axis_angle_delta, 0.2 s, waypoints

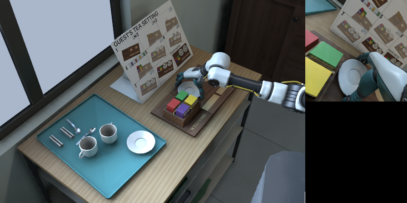R 500 -508 32, 4 3 -100, 95 -32 3, 96, tips 16 -19 120, 22 112 121, 4 113 121, -13 113 118, -27 108 100. Base. Camera 306 530 1061, 23 -65 -72, -95 -32 -1

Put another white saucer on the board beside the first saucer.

position: 0.0 0.1 1.9; thumb: -0.2 0.0 0.0; index: 0.0 0.0 0.0; middle: 0.0 0.0 0.0; ring: 0.0 0.0 0.0; little: -0.1 0.3 -0.2
base: 0.0 0.0 0.0
